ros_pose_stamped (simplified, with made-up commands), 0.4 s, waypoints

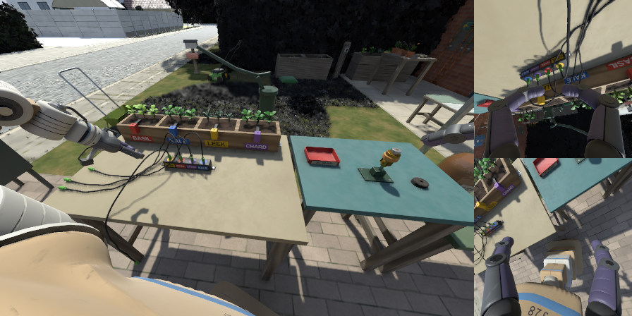R 359 -178 1218, 37 24 -90, -13 -94 -31, 126, tips 0 -74 146, 0 74 147. L 307 567 991, 57 3 -82, 7 99 8, 25, tips 0 21 130, 0 -20 130. Base. Head 29 42. Camera 94 42 1361, 65 35 -67, 48 -88 0
right_pose: {position: {x: 0.3593, y: -0.1776, z: 1.2181}, orientation: {x: -0.969, y: 0.095, z: -0.178, w: 0.143}}
right_gripper: {position: 0.1261}
right_thumb: {thumb_x: 0.0000, thumb_y: -0.0744, thumb_z: 0.1461}
right_index: {index_x: 0.0000, index_y: 0.0736, index_z: 0.1467}
left_pose: {position: {x: 0.3072, y: 0.5668, z: 0.9909}, orientation: {x: 0.044, y: 0.954, z: 0.028, w: 0.296}}
left_gripper: {position: 0.0247}
left_thumb: {thumb_x: 0.0000, thumb_y: 0.0210, thumb_z: 0.1303}
left_index: {index_x: 0.0000, index_y: -0.0204, index_z: 0.1303}
base: {forward: 0.0000, left: 0.0000, turn_left: 0.000}
head: {pan: 0.498, tilt: 0.733}

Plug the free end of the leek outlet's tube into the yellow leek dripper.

right_pose: {position: {x: 0.3597, y: -0.1793, z: 1.2177}, orientation: {x: -0.969, y: 0.095, z: -0.178, w: 0.143}}
left_pose: {position: {x: 0.3074, y: 0.5655, z: 0.9915}, orientation: {x: 0.044, y: 0.954, z: 0.029, w: 0.297}}
left_gripper: {position: 0.0243}
left_thumb: {thumb_x: 0.0000, thumb_y: 0.0209, thumb_z: 0.1304}
left_index: {index_x: 0.0000, index_y: -0.0211, index_z: 0.1311}
base: {forward: -0.0084, left: 0.0125, turn_left: 0.013}
